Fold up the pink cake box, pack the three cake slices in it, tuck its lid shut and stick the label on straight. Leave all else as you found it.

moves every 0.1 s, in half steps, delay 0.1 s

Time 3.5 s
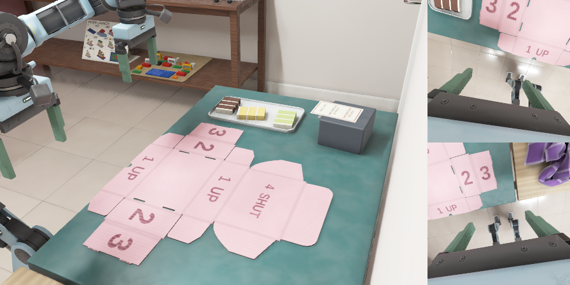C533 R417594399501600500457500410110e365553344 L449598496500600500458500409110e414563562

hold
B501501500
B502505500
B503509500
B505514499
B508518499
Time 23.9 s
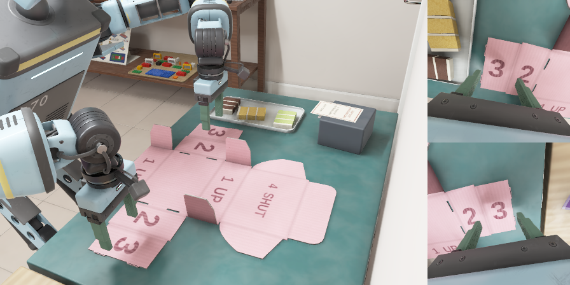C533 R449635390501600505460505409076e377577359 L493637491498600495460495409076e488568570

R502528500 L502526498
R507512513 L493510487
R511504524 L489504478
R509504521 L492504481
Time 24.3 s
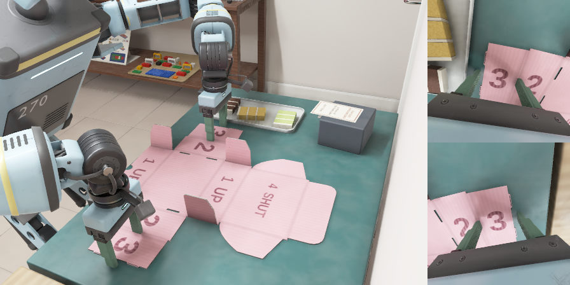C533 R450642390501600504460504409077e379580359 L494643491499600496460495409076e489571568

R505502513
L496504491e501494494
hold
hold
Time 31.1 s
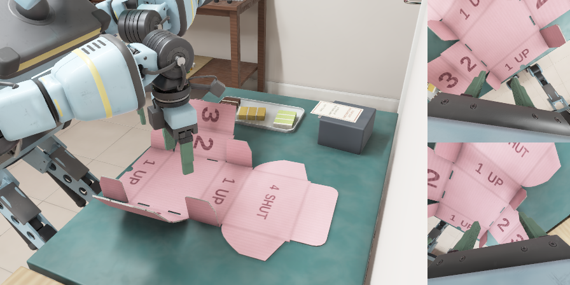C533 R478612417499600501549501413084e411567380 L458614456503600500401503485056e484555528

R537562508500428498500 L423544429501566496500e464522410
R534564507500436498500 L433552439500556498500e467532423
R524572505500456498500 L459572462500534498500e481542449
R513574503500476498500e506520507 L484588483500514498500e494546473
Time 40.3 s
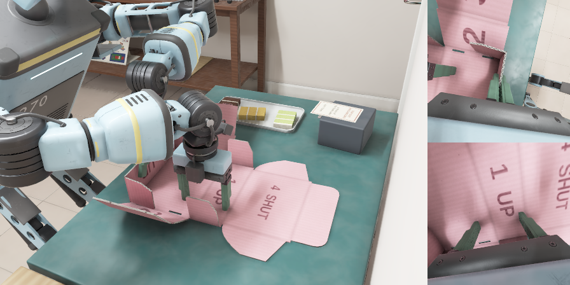C533 R488642419501600500591499459084e418583387 L450634434482591461409500541003e487573526

R503430479504502499500e492460490
R505400466507502496500e482454482 L500506500
R499418447511500495500e473468471
R492454434515500495500e460486460
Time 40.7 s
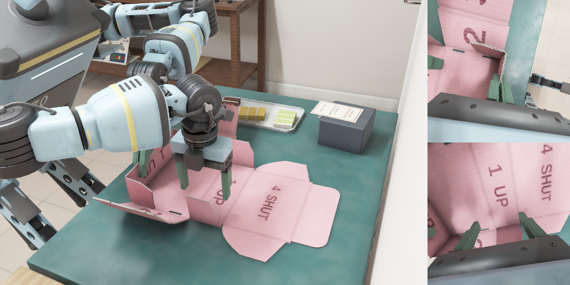C533 R489629414501600503591500459084e416576385 L450634434483590461409500541003e487573526

R490506445513500495500e468512464
R493544469507500496500
R495556487
R495538497
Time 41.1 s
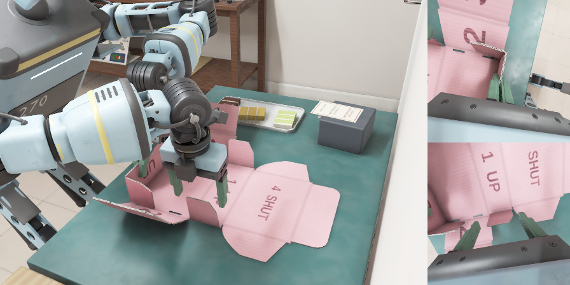C533 R487628403505599511591500459084e410578378 L450634434483590461409500541003e487573526

R479518509
R467500516
R465490516
R467488516
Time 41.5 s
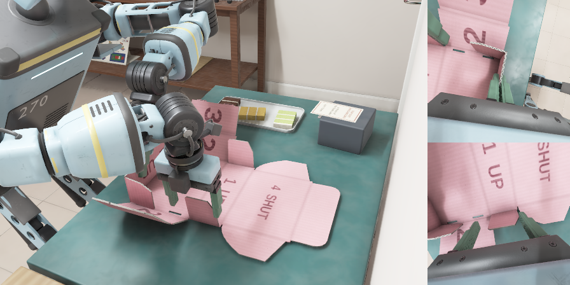C533 R483632404506599511591499458085e407580375 L450634434482590461409500541003e487573526

R469484515
R467482518
R465482518e488486490
R465486518e488488490
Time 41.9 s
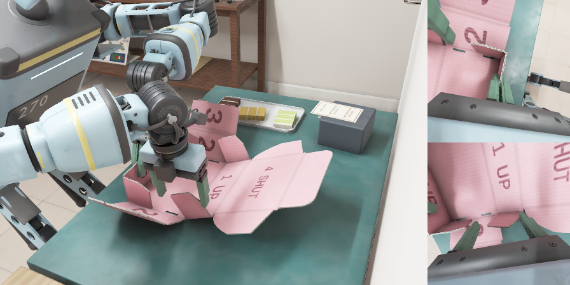C533 R478627407508599510591497458086e403578372 L449634434481590462410499543003e487573526

R465492520e486490491
R465496520e486496491
R465502518
R465510518
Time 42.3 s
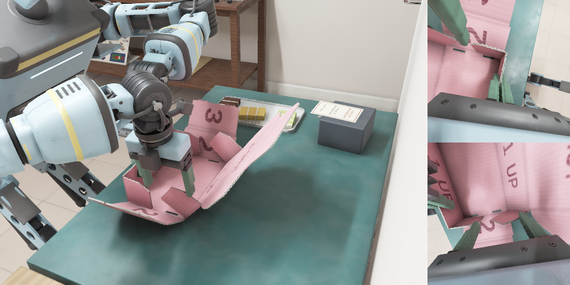C533 R471624411507599510591498458085e399576369 L449634434481590462409499543003e487573526

R463518518
R465524520
R476524511
R491520504
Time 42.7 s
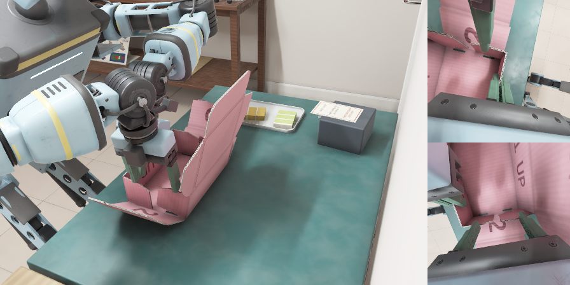C533 R464624414508599510591497459084e395577367 L449634434481590461409499543003e487573526

hold
hold
L502502498500500500500
hold
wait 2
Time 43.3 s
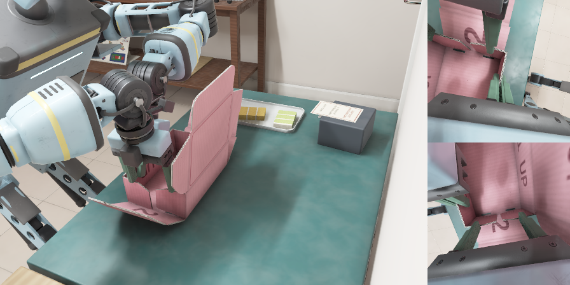C533 R462625415508599510591497459084e395577367 L449634434481590461410500543003e487573526

L502502500
hold
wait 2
R494520501501502506477 L505504497500498500535
R488524503 L507504496500496500500
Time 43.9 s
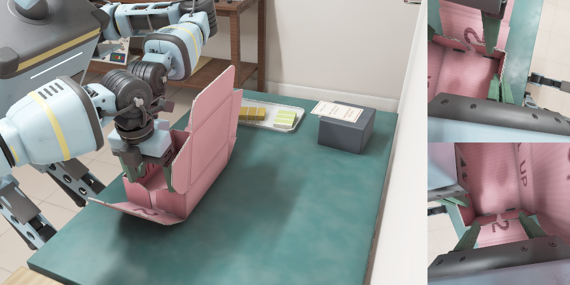C533 R462625415508599510591497459084e395577367 L449634434482590461410500543003e487573526

R490524502 L508498498
L505484505
L511458520500502500500
L518436537501508494500
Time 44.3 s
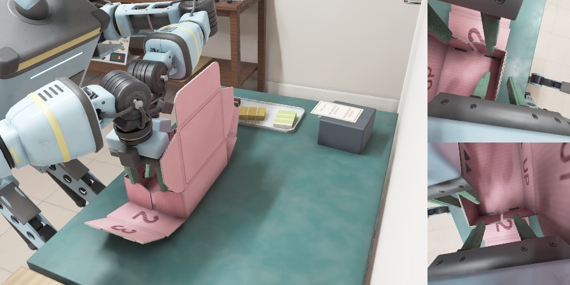C533 R461626416505599511591500458061e394577366 L450632434482590461409500541038e487573527

L536432560500524482500
Re500506500 L548438577497540470500e507454580
L556444588498548464500e504460591
L562448593497554458500e497466599
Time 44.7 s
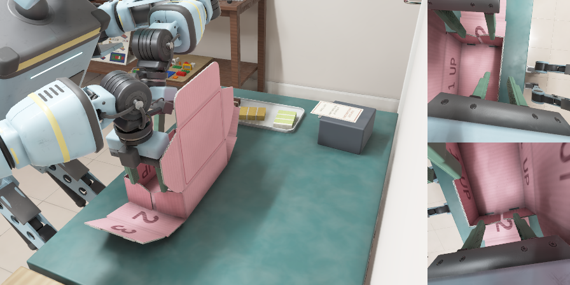C533 R461626416505599512591500458061e394577367 L458618447488592462418513556038e489564541

L569458591498562453500
L578468585499568449500
L589478579500572445500
L592486574500574445500e481514598
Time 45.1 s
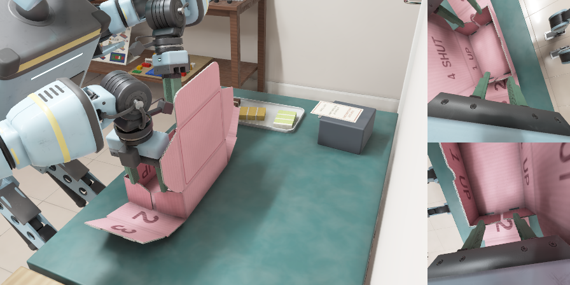C533 R461626416505599512591500458061e395578366 L473609467504592461460538584038e488560563

L587490569500572447500e475516598
L582488564501568449500e471522592
L572490558500560455500e469526583
L561492546500550461500e471520564
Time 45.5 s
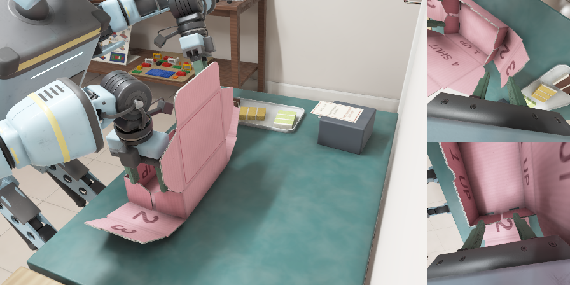C533 R461626416505599512591500458061e394577367 L492606483519586454525541587038e483564585

L549512545495538477500
L540540553487524495500
L529568549481514506500
L516584525481510506500
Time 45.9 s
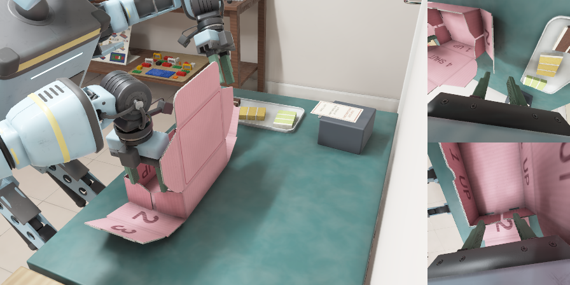C533 R461626416505599512591500458061e395577366 L503609494519580443556538573038e476572600

L497582488487508505500
L479570451491506504500e521516473
L469548427491504504500
L465522416489506505500
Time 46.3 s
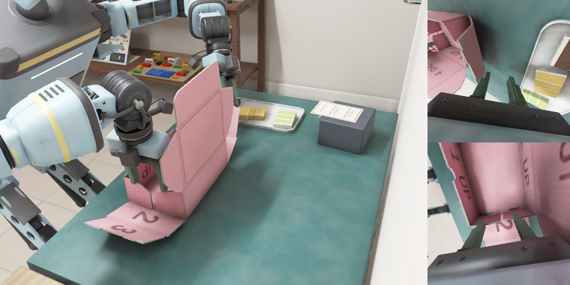C533 R461626416505599512591500458061e395577366 L503625493512574434559549565038e474579602

L463498414487508507500
L463476418483510508500
L466472421485508507500
L466484421491506504500e528494443
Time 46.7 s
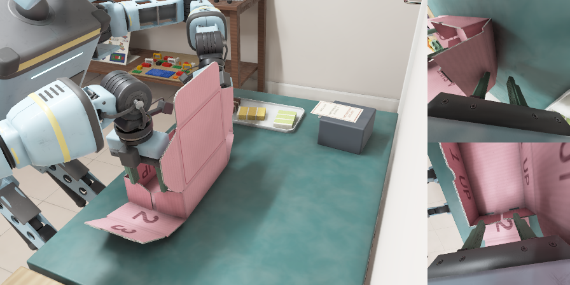C533 R461626416505599512591500458061e395577367 L496626477506568427559557557038e481581591

L474494440
L490498472
hold
hold
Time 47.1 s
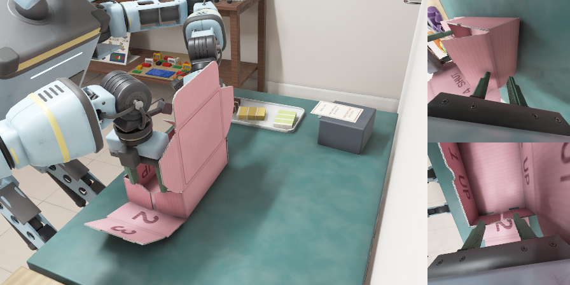C533 R461626416505599512591500458061e394577366 L489623463501563423560561552038e486580582

hold
hold
L490518482521490491500
L482532465541478483500
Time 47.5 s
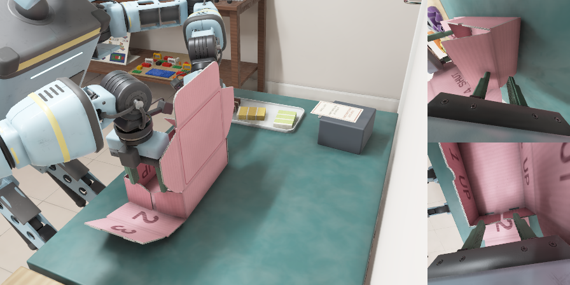C533 R461626416505599511591500458061e394577367 L489623463501563423560562551038e486580582

L480542465558466475500e530452358
L490548484571458468500e515438329
L497542497563462468500e500452342
L500540500544474476500e490478379
